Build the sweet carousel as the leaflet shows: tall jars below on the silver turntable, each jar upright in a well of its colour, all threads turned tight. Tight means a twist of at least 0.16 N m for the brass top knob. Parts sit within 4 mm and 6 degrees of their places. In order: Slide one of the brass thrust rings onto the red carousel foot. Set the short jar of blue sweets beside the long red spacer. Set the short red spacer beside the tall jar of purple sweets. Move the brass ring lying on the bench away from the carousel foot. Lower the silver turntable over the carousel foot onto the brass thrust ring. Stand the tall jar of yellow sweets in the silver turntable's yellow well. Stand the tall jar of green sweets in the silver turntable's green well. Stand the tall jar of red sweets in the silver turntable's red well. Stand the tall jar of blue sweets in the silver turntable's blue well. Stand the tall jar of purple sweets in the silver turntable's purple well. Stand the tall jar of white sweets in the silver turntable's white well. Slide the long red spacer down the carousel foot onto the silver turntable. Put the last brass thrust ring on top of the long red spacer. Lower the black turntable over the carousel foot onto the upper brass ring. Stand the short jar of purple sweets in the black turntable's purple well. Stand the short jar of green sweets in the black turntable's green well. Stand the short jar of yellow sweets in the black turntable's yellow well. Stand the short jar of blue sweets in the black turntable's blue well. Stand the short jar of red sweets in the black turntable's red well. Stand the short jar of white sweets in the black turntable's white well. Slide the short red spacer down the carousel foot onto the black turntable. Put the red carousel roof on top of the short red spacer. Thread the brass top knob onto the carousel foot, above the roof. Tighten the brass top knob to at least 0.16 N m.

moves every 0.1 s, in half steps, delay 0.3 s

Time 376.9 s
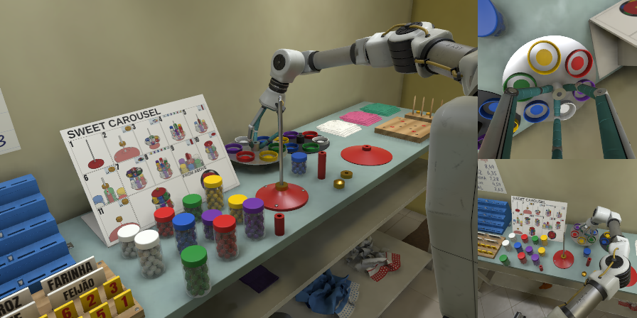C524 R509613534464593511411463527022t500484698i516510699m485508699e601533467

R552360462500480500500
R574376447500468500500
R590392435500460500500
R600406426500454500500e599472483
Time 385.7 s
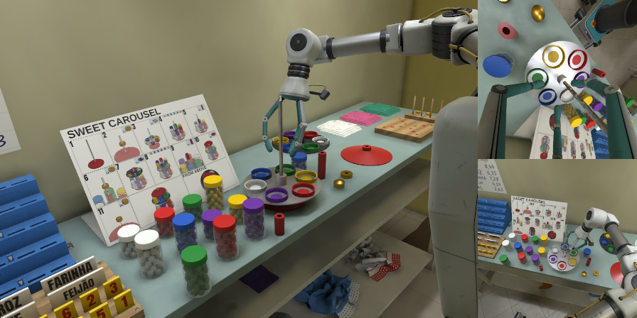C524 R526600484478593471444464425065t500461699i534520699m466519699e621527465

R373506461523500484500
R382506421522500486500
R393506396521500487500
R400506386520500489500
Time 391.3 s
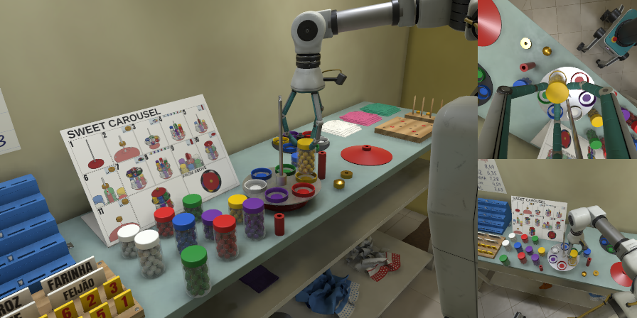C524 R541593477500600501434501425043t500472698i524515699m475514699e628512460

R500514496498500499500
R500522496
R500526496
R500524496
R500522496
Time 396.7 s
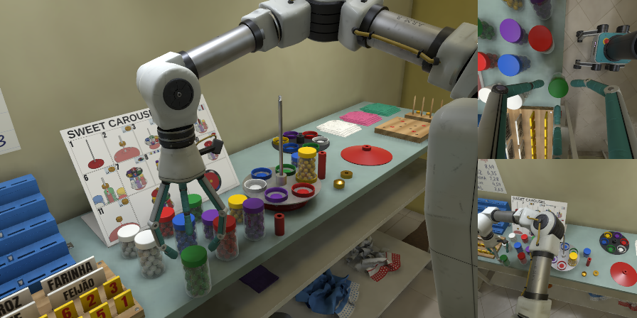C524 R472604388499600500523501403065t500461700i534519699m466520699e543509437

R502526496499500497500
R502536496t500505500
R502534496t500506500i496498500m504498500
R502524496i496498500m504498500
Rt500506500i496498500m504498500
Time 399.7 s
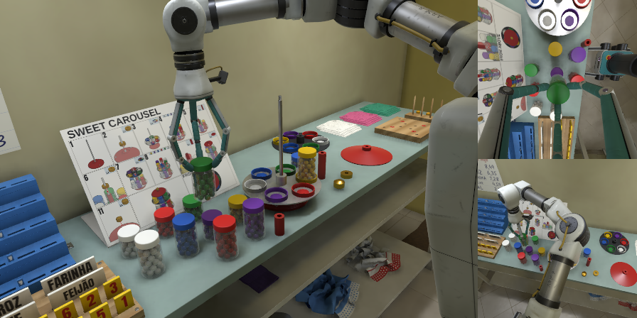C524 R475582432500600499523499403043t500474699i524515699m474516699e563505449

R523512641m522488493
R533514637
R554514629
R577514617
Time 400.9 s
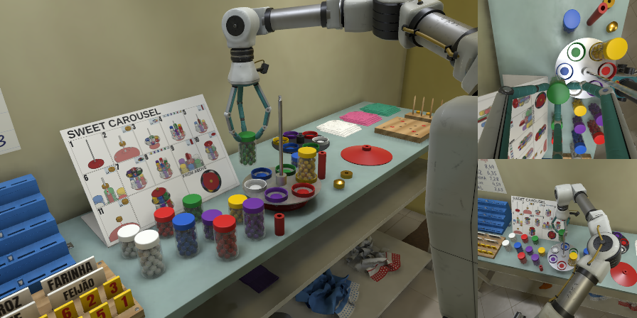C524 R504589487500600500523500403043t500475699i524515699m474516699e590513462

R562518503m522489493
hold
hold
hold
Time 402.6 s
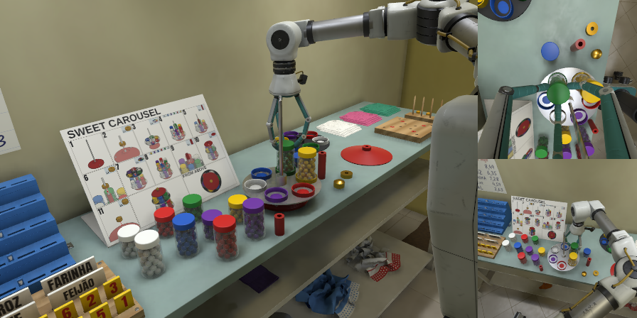C524 R528599491500600500523500403043t500475699i524515699m474516699e613518464

R499498497
hold
Rt500511497i484491495m517492495
Rt500504499i494497499m506497499
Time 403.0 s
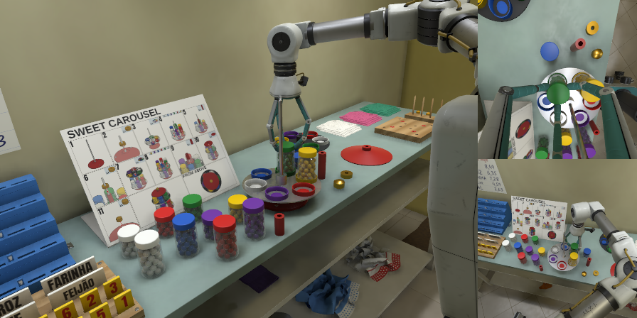C524 R529600491500600500522500402043t500475699i524516699m474515699e614519464

Rt500499500i500501500m499500500
Rt500499500i501501500m499500500
R499492497t500498500i501501500m498501500
R497464497500498500500t500498500i502501500m498501500e497486497
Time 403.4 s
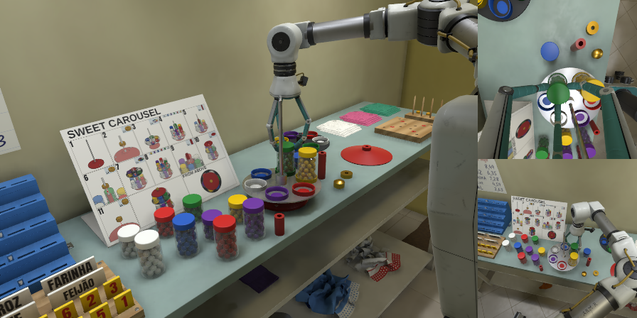C524 R528600491500600500522500402044t500474699i524516699m474516699e614519464

R493430497t500493500i505503500m495503500e492472494
R469406495t500490500i508504500m493503500e468462493
R441402496i506502500m495502500
R406432495i504501500m498501500
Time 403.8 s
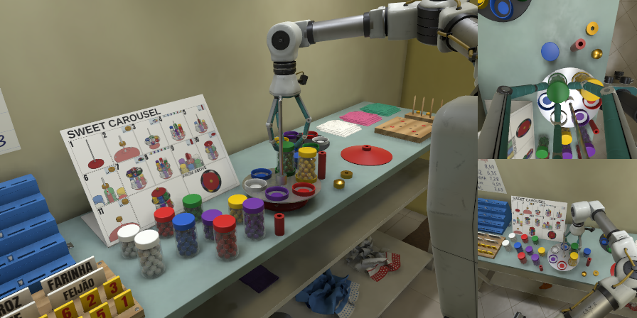C524 R528598491500600500523500403050t500471699i526517699m471517700e613518464

R380466495t500498501
R364494492
R357506487
R362514471
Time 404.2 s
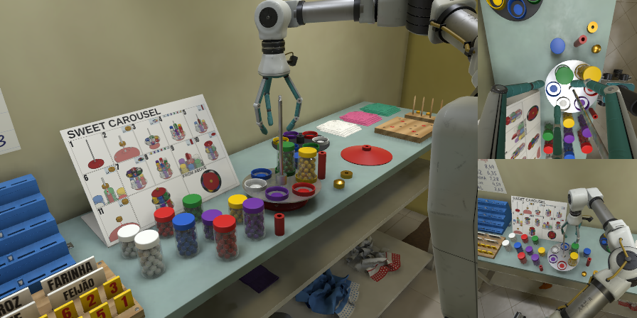C524 R519585491500600500523500403064t500462699i533520699m466520700e606512463

R371520451
R393524422
R417526395
R450526375e474496490
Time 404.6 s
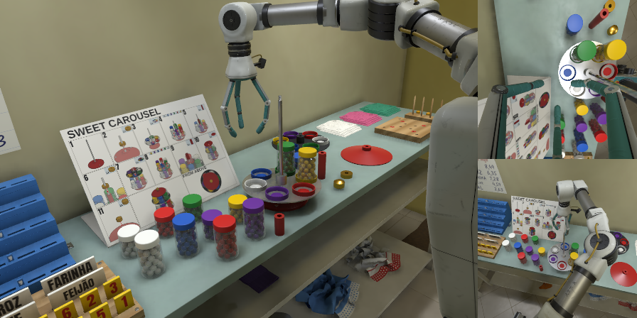C524 R497586489501600500523500403065t500461700i534520699m466520700e584513461

R476526362e495490498
R493524357e507486499
R503524355
R508526355
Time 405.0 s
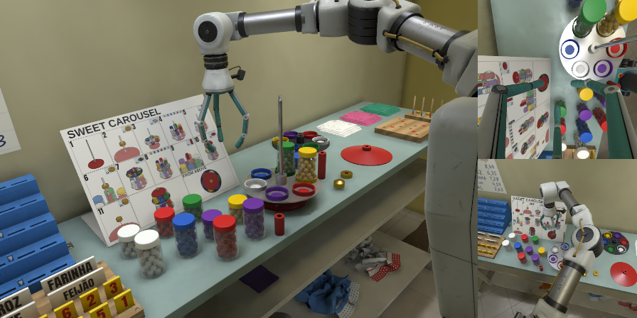C524 R484591473500600500523500403065t500461700i534520699m466520700e572514457

R508526355
R508524353
R508524353
R508524355
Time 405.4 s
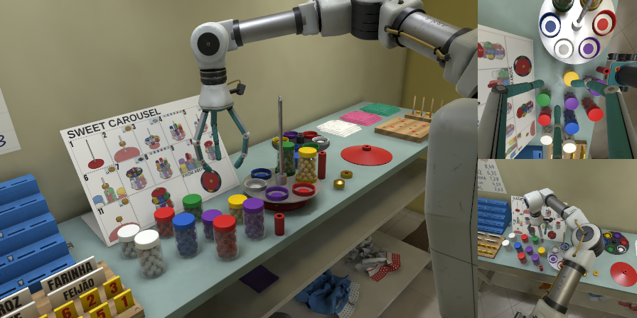C524 R484595451500600501523501403065t500461700i534520699m466520700e573512457

R508526359
R507530376
R505534399e465504485
R505528434e476504489
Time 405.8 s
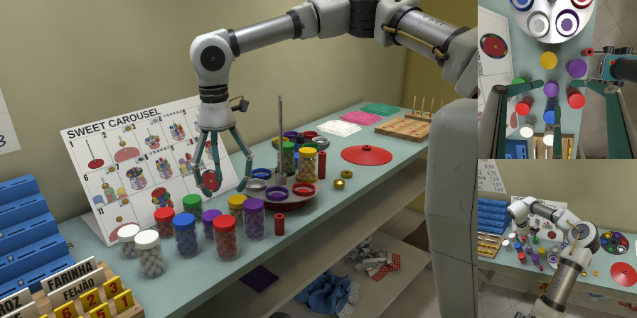C524 R485599429500600501523501403065t500461700i534520699m466520700e570510455

hold
hold
hold
hold
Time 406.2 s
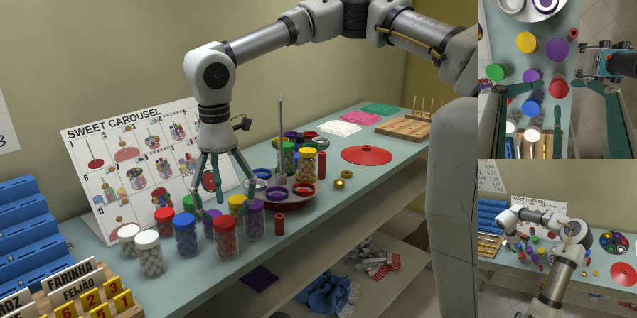C524 R486604414500600501523501403065t500461700i534520699m466520700e564510452

hold
R499510497t500505500i496497501m504497500
R498524499
R498534499t500505500i496497500m504497500
R498534499t500506500i495497500m505498500
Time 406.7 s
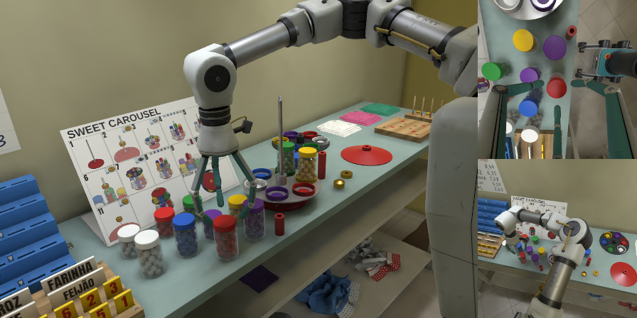C524 R486605413500600500523500403065t500461700i534520699m466520700e563510452

R498524499500500500500t500506500i495497500m505498500
Rt500506500m505498500
Rt500506500i495497500m504497500
Rt500502499i497499499m502498499
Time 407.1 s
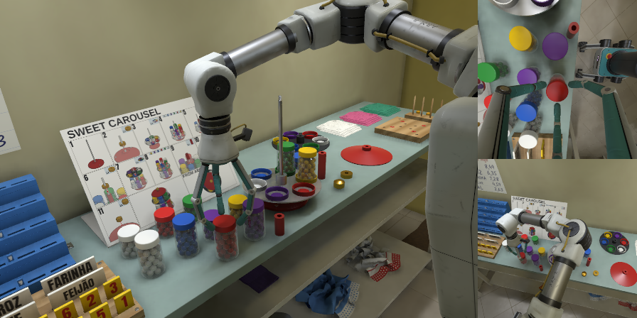C524 R486610413500600500523500403051t500468700i528516700m472516700e563512452

Rt500507498i489494497m509494497
Rt500513496i482489494m517489495
Rt500517495i478487493m522487493
hold
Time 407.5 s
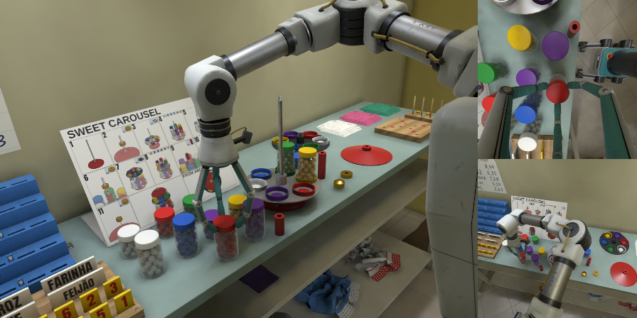C524 R486611413500600500523500403046t500472700i525515700m474516700e562513452

R500492496
R500460496i479487493
R499422497
R501384498
R506364501
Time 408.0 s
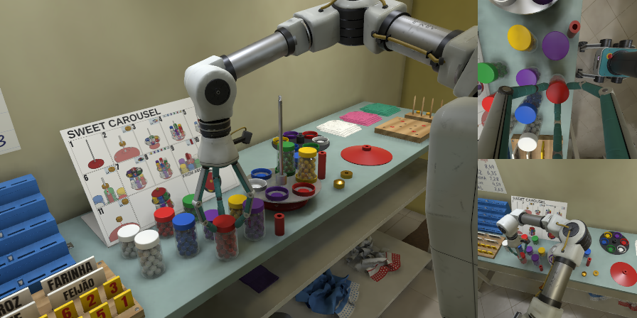C524 R486610413500600500523500403043t500473699i524515699m475515699e562513452

R524360511
R548372521
R581412540e597464523
R607456554e618484535
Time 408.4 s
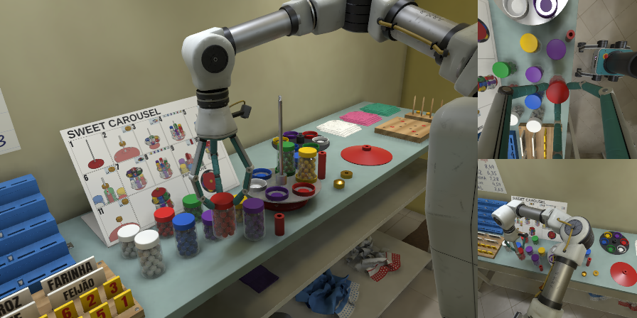C524 R486594414500600500523500403043t500473699i524515699m475515699e565507451

R626494562498500499500e634506542
R630514566
R633524565
R630526567
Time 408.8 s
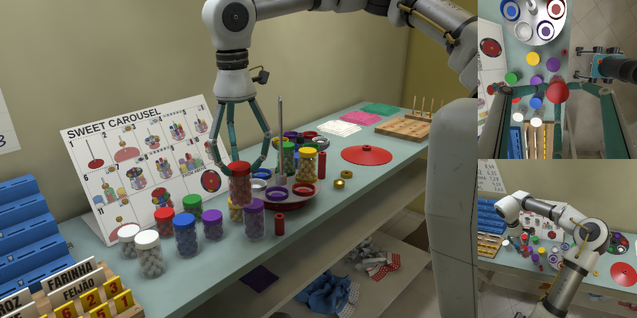C524 R498581420499600500523500403043t500473699i524515699m475515699e578500454

R624528575
R614528588e637542511
R592528604
R568526618
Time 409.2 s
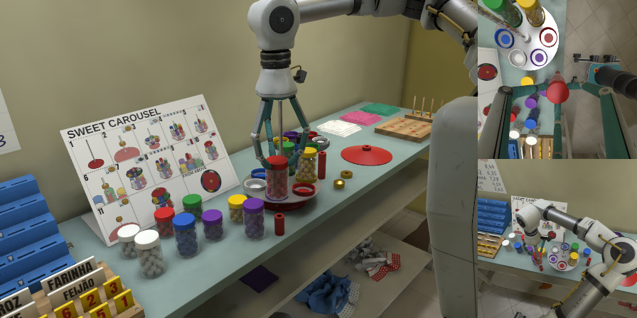C524 R519584432499600499523499403043t500473699i524515699m475515699e601504460

R545530612
R529534596
R517528560
hold
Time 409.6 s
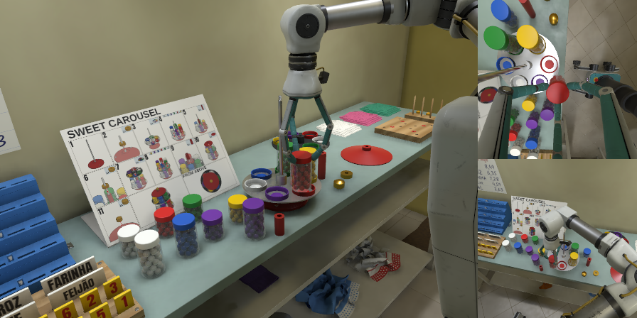C524 R533589448499600499523499403043t500473699i524515699m475515699e620510462

hold
R500498500i479486493m522488493
hold
hold
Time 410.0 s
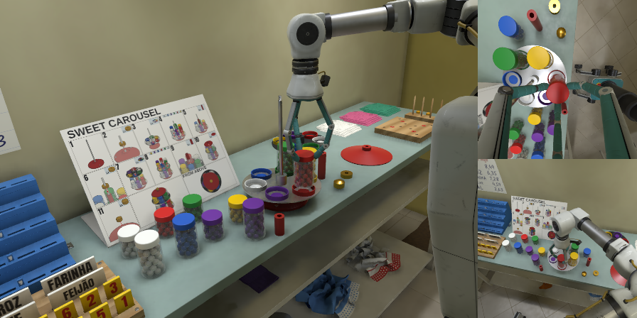C524 R536594458500600499523499403043t500473699i524515699m475515699e625515462

R499504497503500499500
R499512497
R499520497
R498524499502500501500
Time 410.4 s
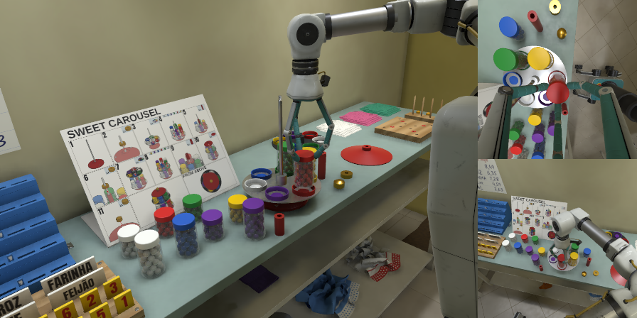C524 R536594459500600499523499403043t500473699i524514699m476515699e625515462

R499524497
R499520497
R500514496
hold
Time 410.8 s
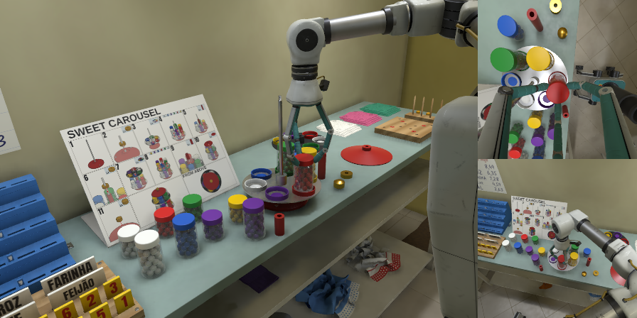C524 R536597459500600500523500403043t500473699i524514699m476515699e624516462

hold
R501498498
hold
hold
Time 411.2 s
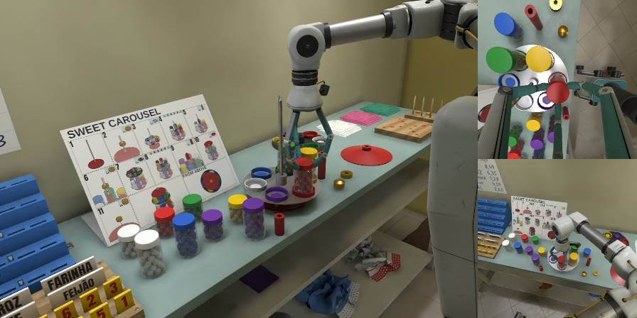C524 R536600459500600500523500403043t500473699i525514699m476516699e624517463

Rt500515496m520487493
hold
Rt500508498i489494497m510493497
R499498497500502500500t500501500i500500501m500501500
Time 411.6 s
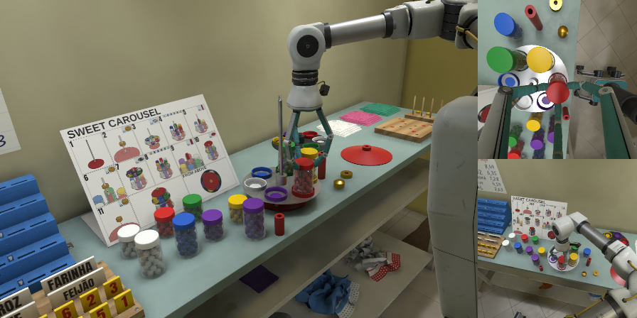C524 R536600459500600500523500403043t500473699i525514699m476516699e625517463

Rt500499500i501500500m499501500
Rt500498500i501501500m499501500
R498480495t500498500i501501499m498501500
R498448490t500498500i502501500m498501500e505478493
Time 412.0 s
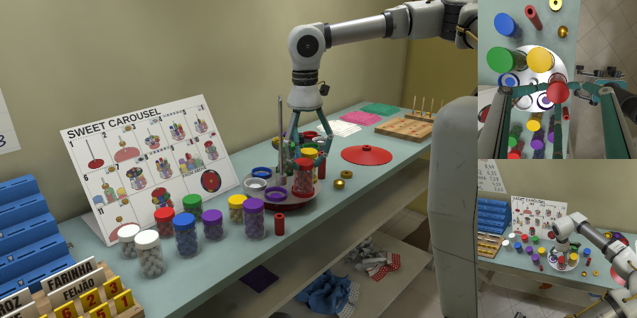C524 R536600459500600500523500403045t500472699i526515700m475516699e625517463

R495430467500498500500t500492500i507504500m493503500
R488438429t500491500m493503500
R480464393
R472488371
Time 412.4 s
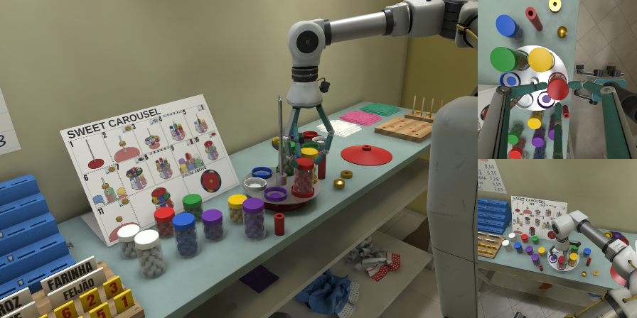C524 R536596459500600500522500402050t500470699i528516700m473518699e625516462

R458504368e429478501
R440514373e404474499
R417518391
R394520414m499499501
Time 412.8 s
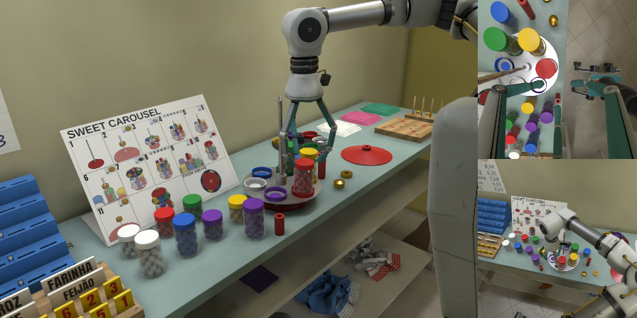C524 R533590443500600501523501403065t500461699i534519700m467520699e620511462

R376522439
R366520458
R361520469
R360520475
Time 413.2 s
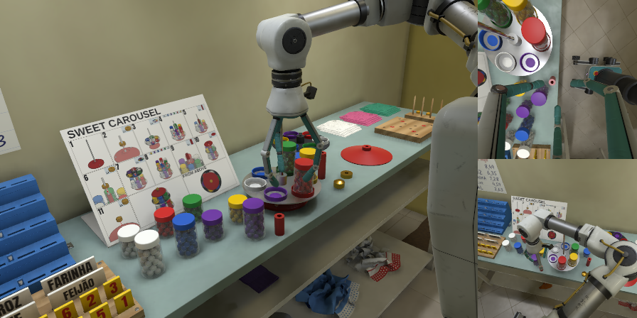C524 R520593427500600500523500403065t500461699i534519700m466520699e603507461

R359520477e372516463
R359520477
R357520476
R357520476
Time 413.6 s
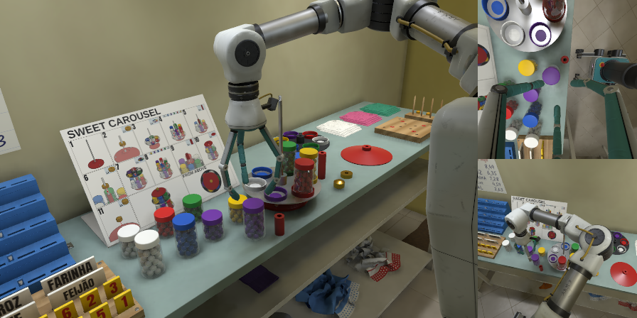C524 R498597423501600500523500403065t500461699i534519700m466519700e580508458

R369524479
R390530482
R423528486
R456520491
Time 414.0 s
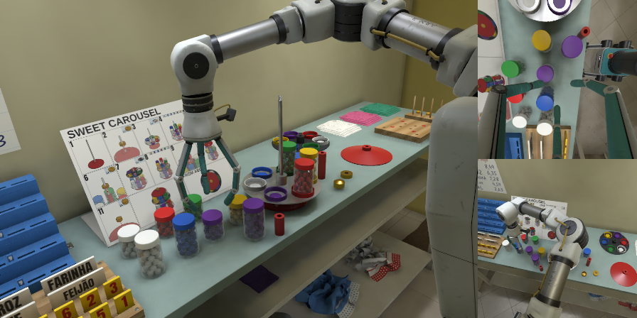C524 R476600420501600500523500403065t500461699i534519700m466519700e560511450

hold
hold
hold
hold
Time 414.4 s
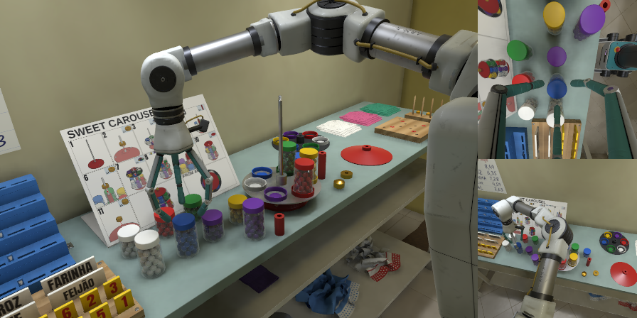C524 R463604418500600500523500403065t500461699i534519700m466519700e548516444

R502510496t500502501i497499500m503499500
R502524496t500504501i496497500m505498500
R502532495i496497500m505498500
R502532496t500505500i496497500m505497500
R502522496t500506500i495498500m505497500
